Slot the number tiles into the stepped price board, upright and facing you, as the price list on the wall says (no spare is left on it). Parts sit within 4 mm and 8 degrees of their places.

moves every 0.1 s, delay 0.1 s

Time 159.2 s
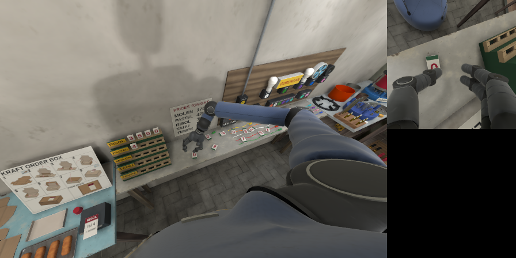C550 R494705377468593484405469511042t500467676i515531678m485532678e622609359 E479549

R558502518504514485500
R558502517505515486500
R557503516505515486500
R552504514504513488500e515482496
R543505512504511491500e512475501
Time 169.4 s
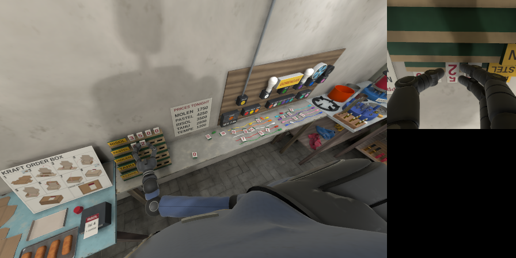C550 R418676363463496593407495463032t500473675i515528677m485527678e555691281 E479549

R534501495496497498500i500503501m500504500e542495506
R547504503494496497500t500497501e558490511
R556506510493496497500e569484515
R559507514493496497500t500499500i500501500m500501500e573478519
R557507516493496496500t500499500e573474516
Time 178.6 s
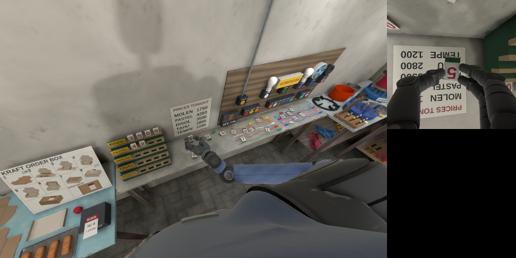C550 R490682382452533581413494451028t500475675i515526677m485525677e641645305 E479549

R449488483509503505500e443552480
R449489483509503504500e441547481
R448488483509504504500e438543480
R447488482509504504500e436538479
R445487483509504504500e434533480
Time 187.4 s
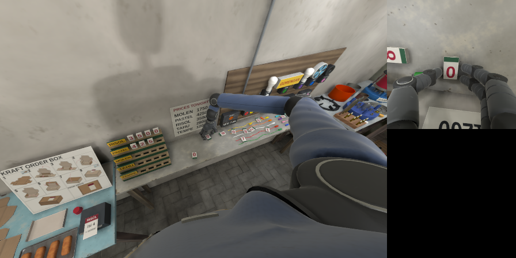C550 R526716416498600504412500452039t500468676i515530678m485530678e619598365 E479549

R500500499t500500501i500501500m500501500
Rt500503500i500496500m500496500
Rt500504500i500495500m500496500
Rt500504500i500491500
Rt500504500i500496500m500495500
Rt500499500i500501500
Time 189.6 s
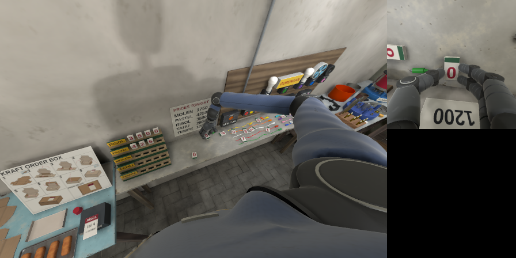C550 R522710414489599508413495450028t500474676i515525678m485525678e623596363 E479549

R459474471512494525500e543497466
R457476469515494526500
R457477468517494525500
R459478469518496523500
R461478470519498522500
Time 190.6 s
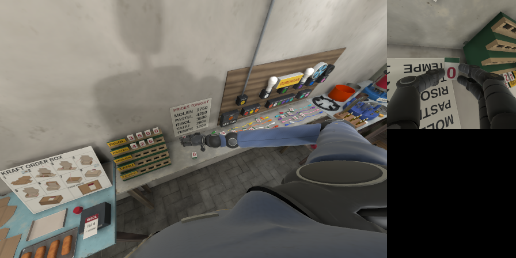C550 R480686386430551550433476430028t500474676i515524678m485525678e647608336 E479549

R467483474520508511500
R468485477518510509500
R470486480517512508500e454568479
R470487482516512507500e448565479
R470488484515513505500e444564474
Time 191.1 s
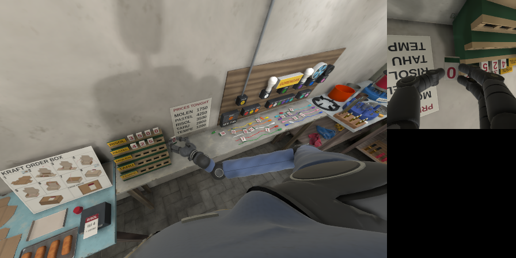C550 R464677375433520571426486435028t500474676i515524678m485524678e631640327 E479549

R470489487513514504500
R470489488512514504500
R470490491512514503500
R468491497511515502500
R468493503510515502500
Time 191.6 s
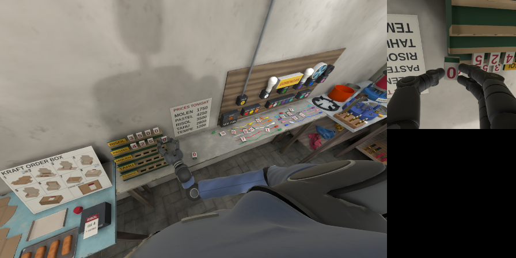C550 R449671371450499587413493451028t500474676i515524678m485524678e601670312 E479549

R475496506507511501500e449526478
R484499507504506501500e472517478
R492501506e489510481
R497501504e497505487
hold
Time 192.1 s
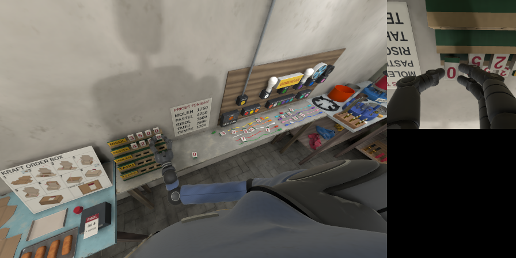C550 R441670375463490592408495462028t500474676i515525678m485525678e579682300 E479549

hold
hold
hold
R499499499
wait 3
R499501499e501502494
R498503499499500500500e501504488
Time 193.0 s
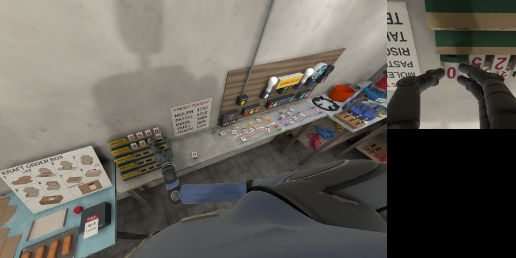C550 R440671375462490592408495462028t500474676i515525678m485525678e579683299 E479549

R498504498e501504486
R499503498e501504488
R500502499e502502493
R500501499
R500502499
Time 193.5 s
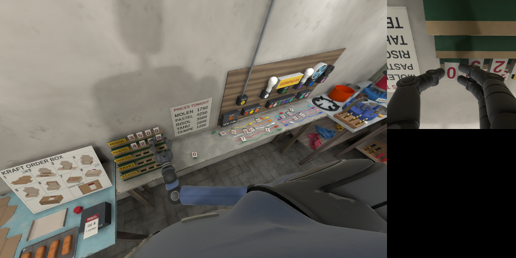C550 R440673375462491592408495462028t500474676i515525678m485525678e579685293 E479549

hold
R499503499
R499504499
R499504499
R500503498t500509497i500491497m500492497
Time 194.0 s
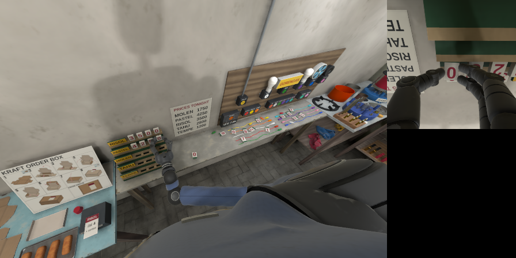C550 R440675375462491592408495462028t500474676i515524678m485525678e579685292 E479549

R500502498t500503499i500497499m500498499
Rt500499500i500501500m500501500
Rt500498500i500502500m500502500
Rt500498500i500502500m500502500
R499499499
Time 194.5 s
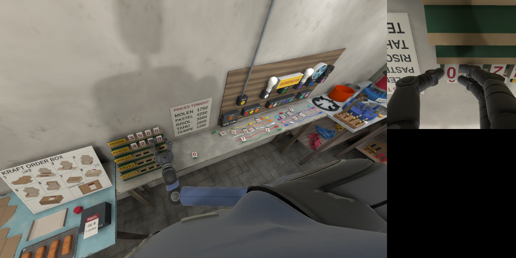C550 R440676375462491592408495462031t500472676i515526678m485526678e579685292 E479549

hold
Rt500501500
Ri500502500
hold
hold
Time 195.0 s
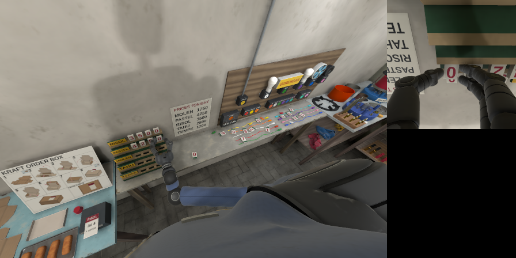C550 R440676375462491592408495462033t500471676i515526678m485527678e579685292 E479549

hold
hold
R500498496i500502501
R502498493
R506498490
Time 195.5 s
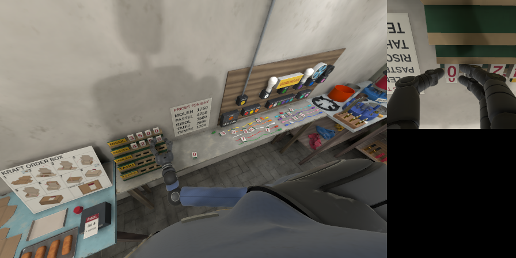C550 R440676375462491592408495462033t500472676i515528678m485527678e579685292 E479549

R512499489499500500500t500497500i500503500m500504500
R524500492497499500500t500496500
R536502496494498500500t500496500e542487503
R547506504491498499500m500502500e556479509
R554508511490498499500t500498500i500501500e563471512
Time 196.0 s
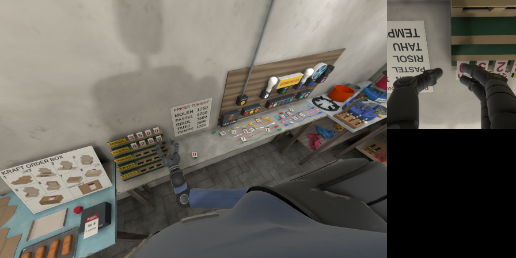C550 R453677372461498592408492461040t500468676i515531678m485531678e591683290 E479549

R557509515489498499500e567464515
R557509517488498499500e567458517
R556509518488498499500e565454519
R555509518489499499500e563452513
R554508517489499499500e559449510
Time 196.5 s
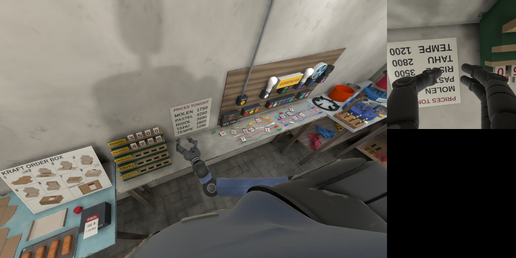C550 R483683381457518589410485460042t500467676i515532678m485532678e624663298 E479549

R553508517489499499500e556442514
R553508517489500498500e552437518
R554509517489500498500e549432518
R554508517489500497500e545429517
R556507518488501497500e541426516
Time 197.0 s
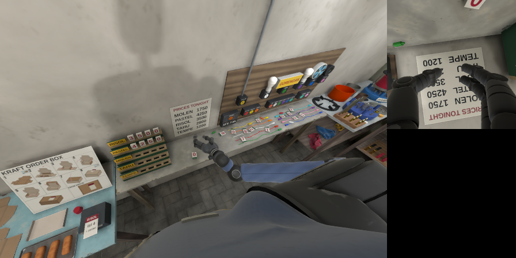C550 R511689390458536583409480463042t500467676i515532678m485532678e651634305 E479549

R557507519488502497500e536425514
R557507519488502497500
R557507519487503496500
R557507519487503496500
R557506519487503496500
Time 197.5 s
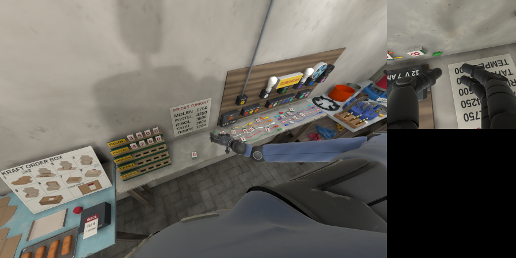C550 R542694401464555575407478472042t500467676i515532678m485532678e668597311 E479549

R557507518486504496500
R557506518486504496500
R557506518486504496500
R557506518486505495500
R557506518485505495500
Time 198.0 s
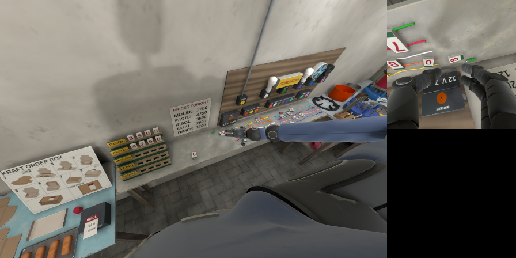C550 R573699411473574562404479484042t500467676i515532678m485532678e674572312 E479549

R557505518485505496500
R557504518485505496500
R558504518485506496500
R557504518485506496500
R557504517485506495500
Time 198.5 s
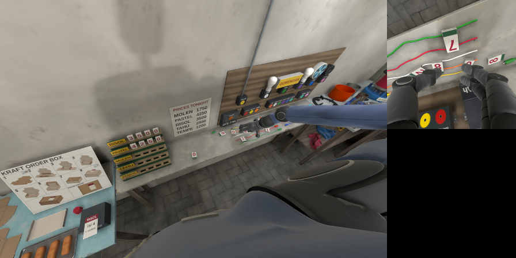C550 R605702421484589543401483499042t500467676i515532678m485532678e675564312 E479549

R557504517485506495500
R557504516485506496500
R557504516485506496500
R557505516486507495500
R556506516486507495500e475537530
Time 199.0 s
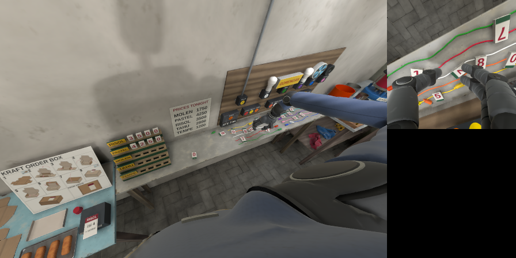C550 R637705430494598519401491513043t500467676i515532678m485532678e671573317 E479549

R550507513488506496500
R541507511490505496500
R527507507493503497500
R513506503496501497500
R505505501
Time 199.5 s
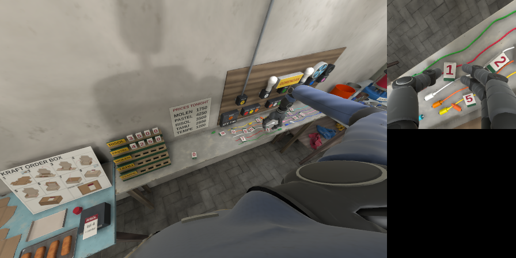C550 R660709435498600501403498524043t500467676i515532678m485532678e660587330 E479549

R500503499
R499500499500500499500
R499499499
hold
hold
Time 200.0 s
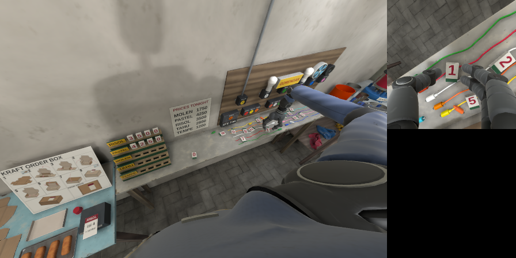C550 R660710435500600500403500524043t500467676i515532678m485532678e658589332 E479549

hold
R499499499
R499503499
R498508499500501500500
R498510499
R499509499t500502500i500498500m500498500
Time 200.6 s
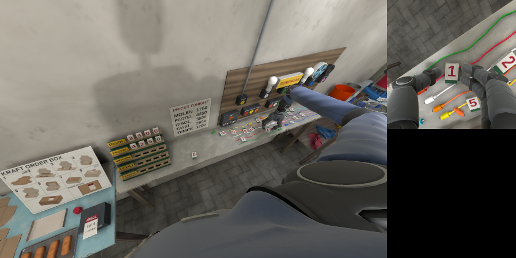C550 R660713435500600500403500525043t500467676i515532678m485532678e657590333 E479549

R500507498t500503499i500497499
R500504498t500502500i500498500
R499501498t500504499i500496499m500497499
Rt500509498i500492498m500493498
Rt500513496i500489497m500490497
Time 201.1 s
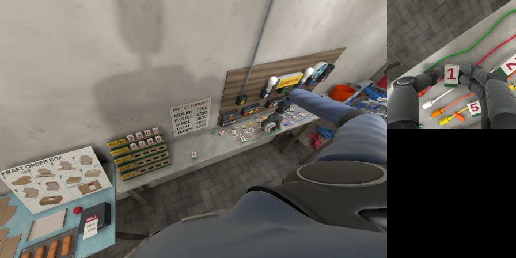C550 R660716435500600500403500525036t500470675i515529678m485529677e656592333 E479549

Rt500508499i500493499m500493499
R500499499t500510497i500491498m500491498
Rt500510497
Rt500512497i500489498m500490498
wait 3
R500497498
R499494498
R497489497501500501500t500514495i500488496m500489497
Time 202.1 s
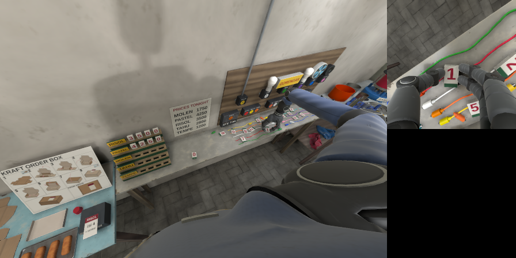C550 R660716435500600500403500525028t500474676i515525678m485525677e656592333 E479549

R492484495501501502500
R481481490501503504500
R468482486501506507500
R457483481501509510500
R447485477501510513500
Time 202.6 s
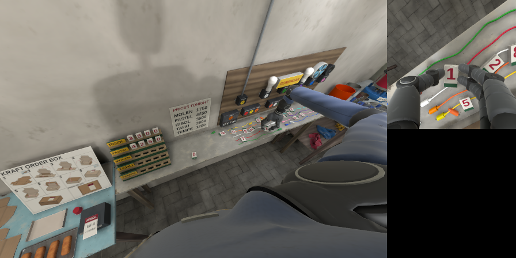C550 R652710432495600502404495529028t500474676i515524677m485525677e661587328 E479549

R443487475501511515500
R442489474501511516500
R441490475501511516500
R440491475500511516500
R439491475500511516500
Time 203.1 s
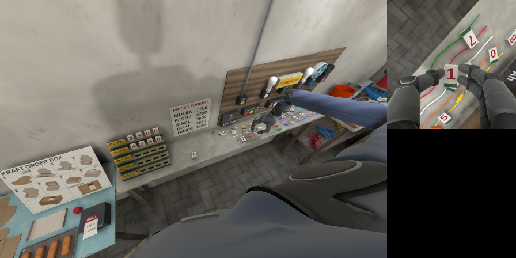C550 R622704420472596507416472547028t500474676i515524677m485525677e670576317 E479549

R440492475500510517500
R440492475500510517500
R440492476500511517500
R440492476500512517500
R439492476499512518500
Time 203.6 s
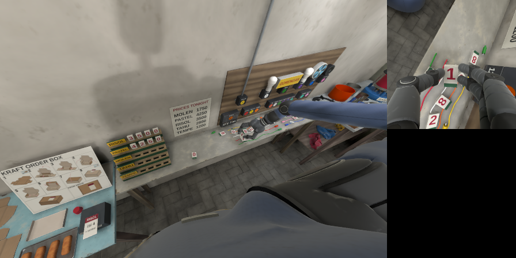C550 R590700408449585514437452561028t500474676i515524677m485525677e674567312 E479549

R439492476499511518500
R440492476500511518500
R440493476499512517500
R439493476499512517500
R438493476499512518500e497530497
